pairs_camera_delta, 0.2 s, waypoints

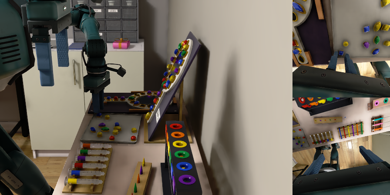R -163 -52 612, -1 94 35, 1 35 -94, 110. L -166 35 1181, -1 94 35, -30 33 -89, 22. Base. Camera 1290, 1 -94 -35

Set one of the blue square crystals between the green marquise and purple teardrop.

R: position x=+0 y=+0 z=+0 | L: position x=+0 y=+2 z=+1 | base forward=+0 left=+0 turn_left=+0.0
